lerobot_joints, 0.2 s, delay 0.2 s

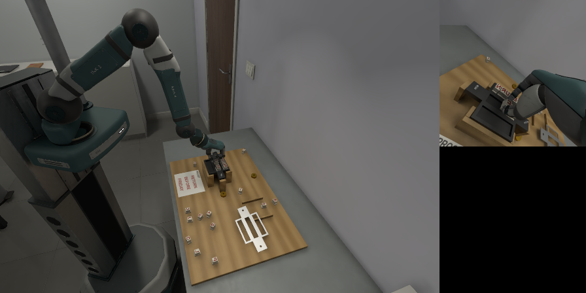R joints -28 48 123 -32 2, 495 247 128, 5 5 -100, 90 44 7, 6, tips 15 30 125, 16 59 126, 6 44 71. Torso joints 790. Base. Camera 667 -475 773, -17 77 -61, 98 22 1
{"j1.pos": -27.7, "j2.pos": 48.2, "j3.pos": 122.7, "j4.pos": -31.8, "j5.pos": 1.9, "grip.pos": 6, "thumb_x.pos": 14.7, "thumb_y.pos": 30.2, "thumb_z.pos": 124.7, "index_x.pos": 15.6, "index_y.pos": 59.1, "index_z.pos": 125.9, "middle_x.pos": 6.1, "middle_y.pos": 43.6, "middle_z.pos": 71.4, "t1.pos": 790.2, "forward.pos": 0.0, "left.pos": 0.0, "turn_left.pos": 0.0}

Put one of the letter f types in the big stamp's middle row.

{"j1.pos": -27.8, "j2.pos": 48.6, "j3.pos": 122.6, "j4.pos": -32.2, "j5.pos": 2.0, "grip.pos": 3, "thumb_x.pos": 14.8, "thumb_y.pos": 32.8, "thumb_z.pos": 124.3, "index_x.pos": 15.7, "index_y.pos": 57.0, "index_z.pos": 125.3, "middle_x.pos": 6.1, "middle_y.pos": 43.5, "middle_z.pos": 71.4, "t1.pos": 790.2, "forward.pos": -0.1, "left.pos": 0.0, "turn_left.pos": 0.0}
